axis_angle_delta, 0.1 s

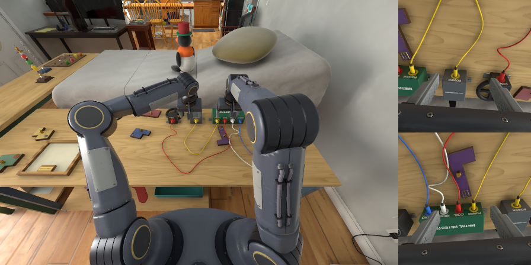R 581 -143 175, 28 0 -96, 1 100 0, 83. L 580 46 175, 30 0 -95, 0 100 0, 83. Base. Head 0 49. Camera 51 0 645, 66 0 -75, 0 -100 0

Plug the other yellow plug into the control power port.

done
